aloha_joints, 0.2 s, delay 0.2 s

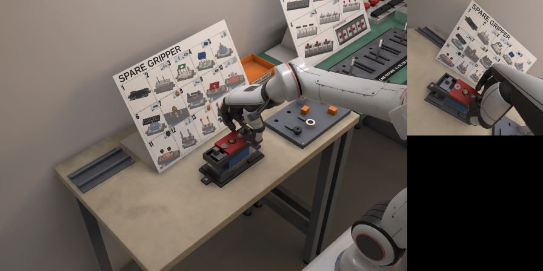R joints 0 -23 129 -9 40 -12, 507 27 88, 4 0 -100, 100 2 4, 20, tips 24 38 155, 24 96 157, 9 62 105, -14 57 94, -30 56 85. Torso joints 345. Base. Camera -169 690 942, 58 -46 -67, -65 -76 -4
[-0.005, -0.403, 2.248, -0.159, 0.704, -0.214, 0.15, 0.024, 0.038, 0.155, 0.024, 0.096, 0.157, 0.009, 0.062, 0.105, -0.014, 0.057, 0.094, -0.030, 0.056, 0.085, 0.345, 0.000, 0.000, 0.000]

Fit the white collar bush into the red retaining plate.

[-0.001, -0.416, 2.202, -0.176, 0.773, -0.236, 0.15, 0.024, 0.038, 0.155, 0.024, 0.096, 0.156, 0.008, 0.062, 0.105, -0.014, 0.057, 0.094, -0.030, 0.056, 0.084, 0.345, 0.000, 0.000, 0.000]
